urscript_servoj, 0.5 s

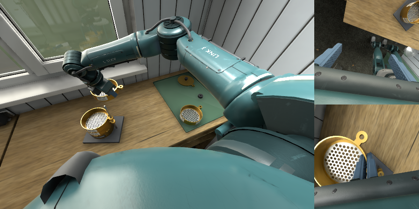R joints 94 7 -105 74 -98 91 133, 531 -61 1005, 16 -33 -93, -91 -41 0, 4. L joints 144 68 -110 105 -62 114 -140, 355 349 1277, 0 0 -100, 0 -100 0, 110. Torso joints 473. Base. Head -31 51. Camera 96 -39 1396, 55 -32 -77, -51 -86 0
servoj([1.6380, 0.1286, -1.8383, 1.2993, -1.7187, 1.5927, 2.3212]) # right
rq_move(245) # right
servoj([2.5110, 1.1781, -1.9167, 1.8294, -1.0838, 1.9896, -2.4476]) # left
rq_move(0) # left
set_torso([0.473])
set_base([0.000, 0.000, 0.0000])
set_head([-0.5334, 0.8818])

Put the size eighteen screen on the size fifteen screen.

servoj([1.6361, -0.0819, -1.7981, 1.2510, -1.6657, 1.6695, 2.4973]) # right
rq_move(254) # right
servoj([2.5106, 1.1778, -1.9165, 1.8312, -1.0838, 1.9883, -2.4458]) # left
